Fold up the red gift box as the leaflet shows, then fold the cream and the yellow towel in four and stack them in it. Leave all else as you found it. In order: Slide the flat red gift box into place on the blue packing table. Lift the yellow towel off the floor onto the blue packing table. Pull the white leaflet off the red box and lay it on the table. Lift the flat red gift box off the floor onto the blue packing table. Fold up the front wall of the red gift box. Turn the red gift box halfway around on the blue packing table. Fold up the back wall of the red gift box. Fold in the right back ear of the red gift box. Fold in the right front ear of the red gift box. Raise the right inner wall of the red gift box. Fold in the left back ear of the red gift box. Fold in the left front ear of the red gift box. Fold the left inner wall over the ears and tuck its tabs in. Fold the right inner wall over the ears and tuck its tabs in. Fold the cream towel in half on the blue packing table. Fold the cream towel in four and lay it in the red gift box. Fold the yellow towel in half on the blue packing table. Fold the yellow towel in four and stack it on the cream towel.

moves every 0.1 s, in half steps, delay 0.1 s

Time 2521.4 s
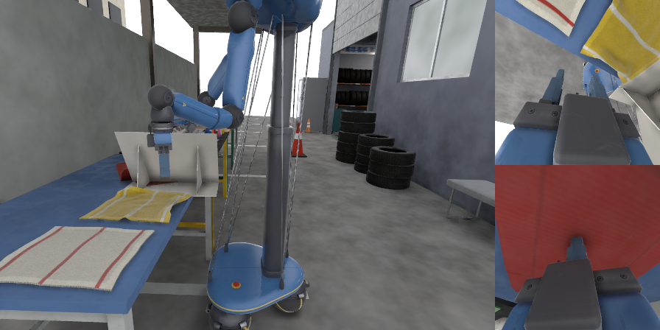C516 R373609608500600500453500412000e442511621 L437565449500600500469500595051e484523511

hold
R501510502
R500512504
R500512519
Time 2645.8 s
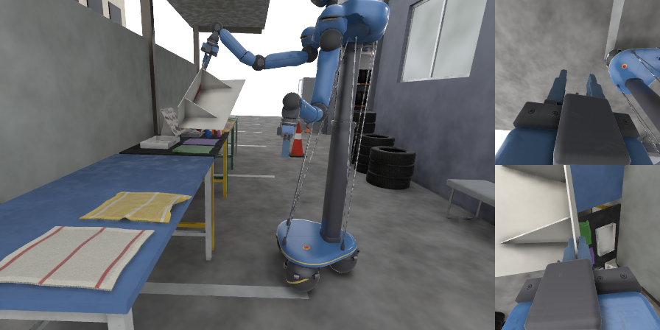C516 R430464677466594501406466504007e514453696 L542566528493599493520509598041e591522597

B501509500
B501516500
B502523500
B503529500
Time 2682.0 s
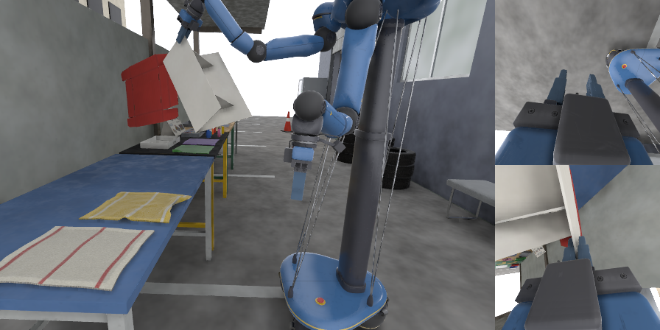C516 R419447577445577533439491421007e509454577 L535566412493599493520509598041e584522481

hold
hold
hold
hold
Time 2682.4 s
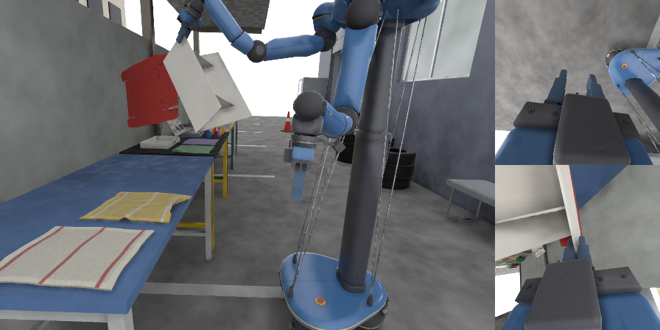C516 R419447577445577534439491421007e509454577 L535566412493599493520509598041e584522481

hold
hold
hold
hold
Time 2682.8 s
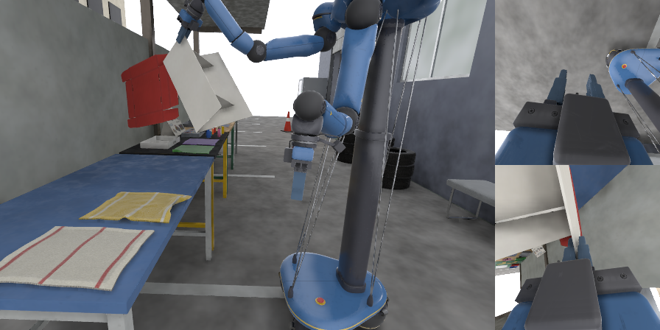C516 R419447577446577534439491421007e509454577 L535566412493599493520509598041e584522481

hold
hold
hold
hold
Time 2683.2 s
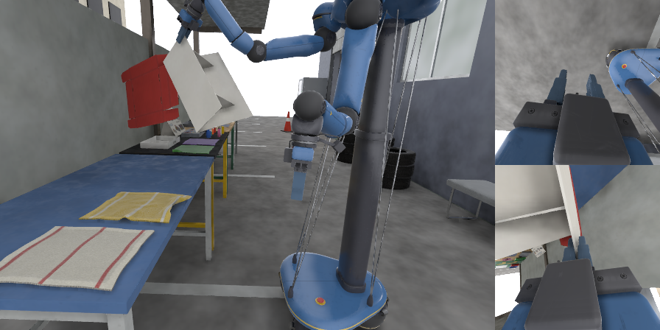C516 R419447577446577534439491421007e509454577 L535566412493599493520509598041e584522481

hold
hold
hold
hold
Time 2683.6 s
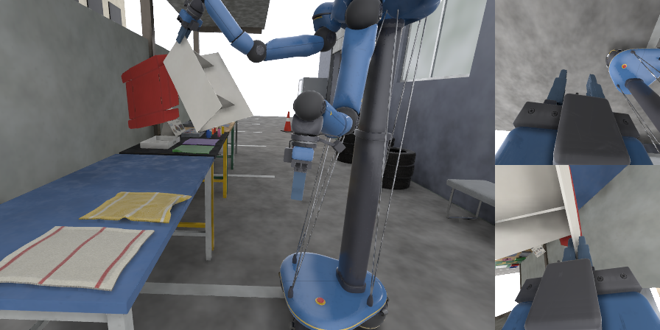C516 R419447577446577533439491421007e509454577 L535566412493599493520509598041e584522481

hold
hold
hold
hold
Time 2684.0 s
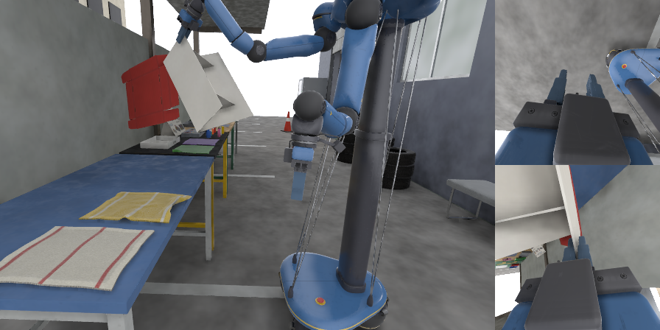C516 R419447577446577534439491421007e509454577 L535566412493599493520509598041e584522481

hold
hold
hold
hold
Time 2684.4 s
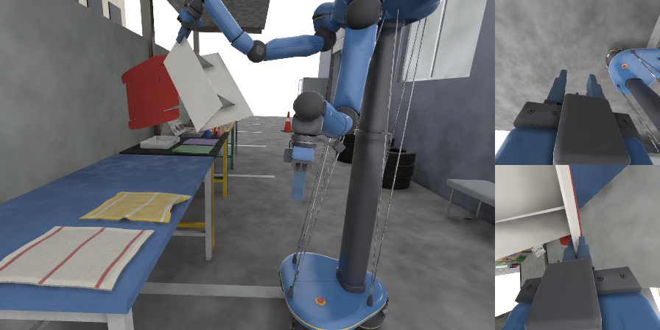C516 R419447577445577534439491421007e509454577 L535566412493599493520509598041e584522481

hold
hold
hold
hold
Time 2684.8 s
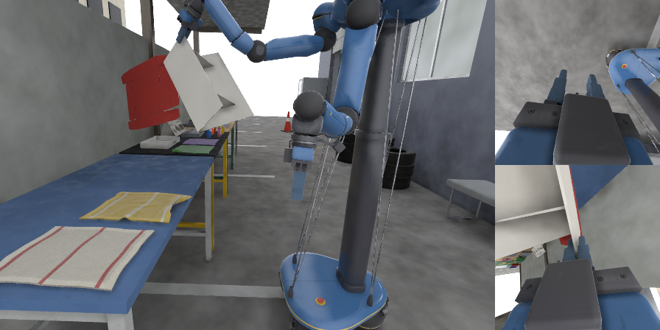C516 R419447577446577534439491421007e509454577 L535566412493599493520509598041e584522481

hold
R503496501500502500500
hold
hold
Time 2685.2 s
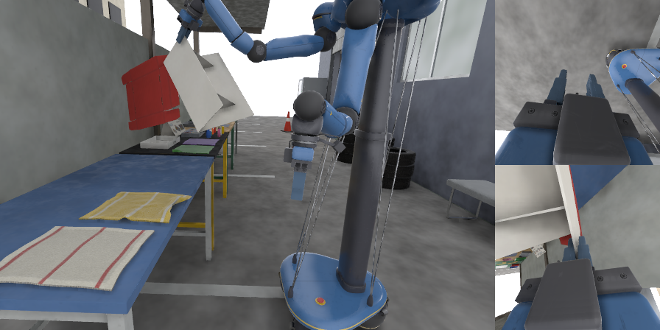C516 R419447577446577534438491422007e508454577 L535566412493599493520509598041e584522481

hold
hold
hold
hold
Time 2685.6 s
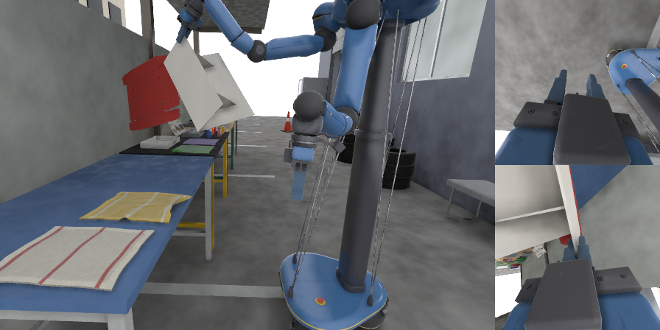C516 R419447577446577534438491422007e508454577 L535566412493599493520509598041e584522481

hold
hold
hold
hold
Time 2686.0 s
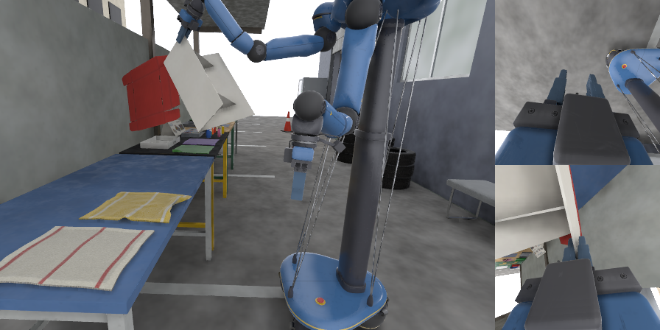C516 R419447577446577533438490422007e508454577 L535566412493599493520509598041e584522481

hold
hold
hold
hold
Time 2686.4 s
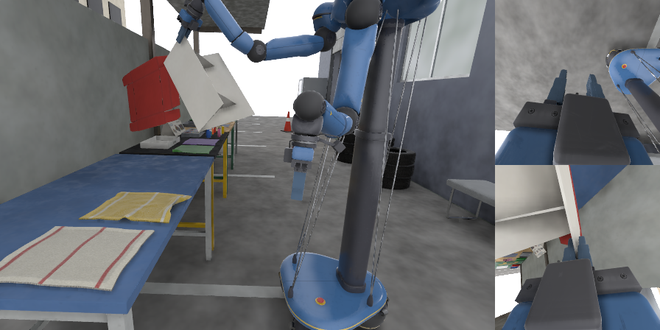C516 R419447577446577533438490422007e508454577 L535566412493599493520509598041e584522481

hold
hold
hold
hold
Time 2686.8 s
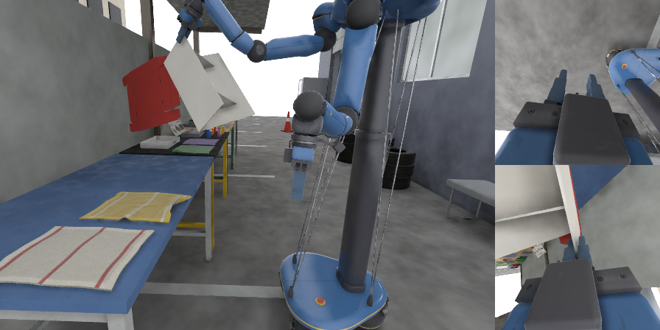C516 R419447577446577533438490422007e508454577 L535566412493599493520509598041e584522481

hold
hold
hold
hold
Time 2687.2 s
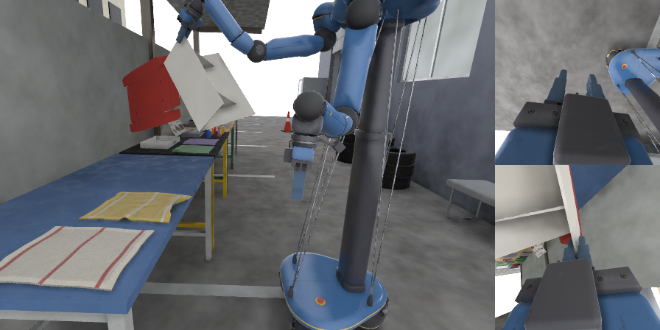C516 R419447577446577534438491422007e508453577 L535566412493599493520509598041e584522481

hold
hold
hold
hold
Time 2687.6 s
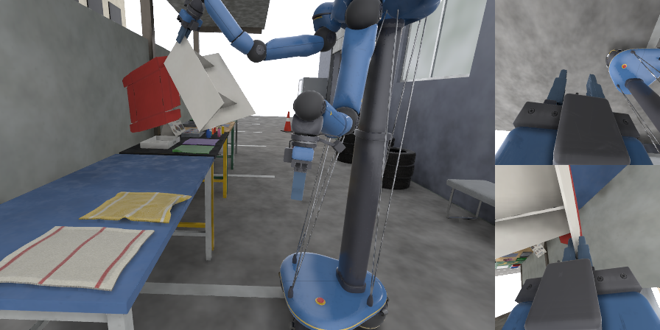C516 R419447577446577534438491422007e508453577 L535566412493599493520509598041e584522481

hold
hold
hold
hold
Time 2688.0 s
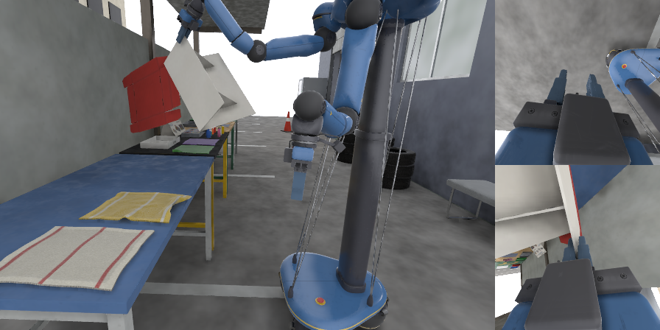C516 R419447577446577533439490422007e508454577 L535566412493599493520509598041e584522481

hold
hold
R503498501476536515500
R503498501451570531500
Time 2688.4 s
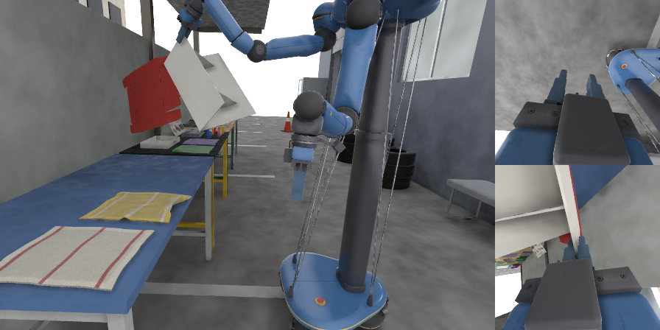C516 R419447577446577534436488424007e508454577 L535566412493599493520509598041e584522481

R502496499443584536500
R502496499443582536500
R502496499443582536500
R503498501449570532500
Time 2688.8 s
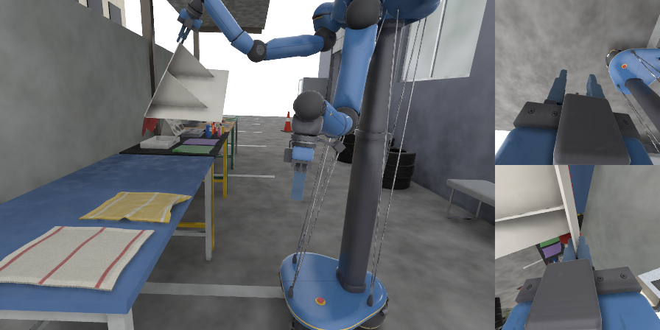C516 R419447577446577534417446490007e509453577 L535566412493599493520509598041e584522481

R503496501492510505500
R503496501535448478500
R503496501556420465500
R503496501557418466500
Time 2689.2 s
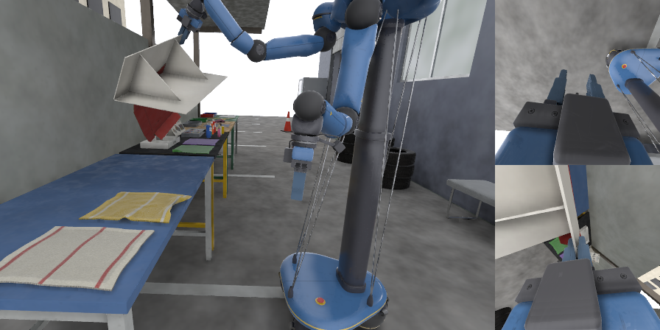C516 R419447577447577534416446492007e508453577 L535566412493599493520509598041e584522481

R503496501557418466500
R502496499556416465500
R502496499557416464500
R503498501550430471500
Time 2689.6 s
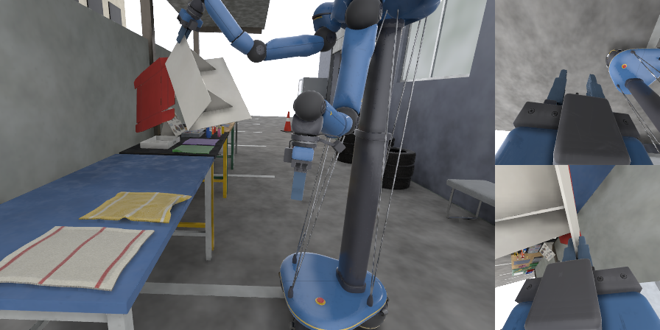C516 R419446577446577533441493419007e508453577 L535566412493599493520509598041e584522481

R503498501510490496500
R502496499465552522500
R502496499443580534500
R503496501443584534500
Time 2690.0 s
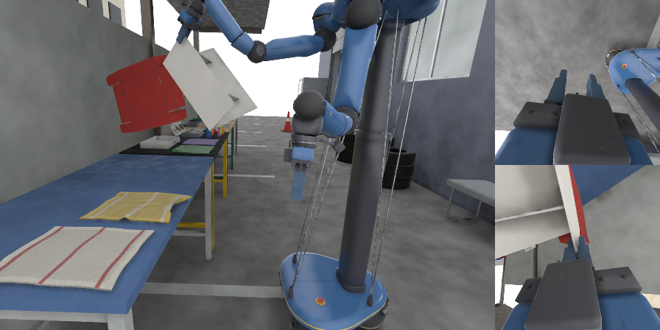C516 R419447577445577533437488424007e508454577 L535566412493599493520509598041e584522481

R503496501444582535500
R503498501443582536500
R503498501443582536500
R503496501451570531500
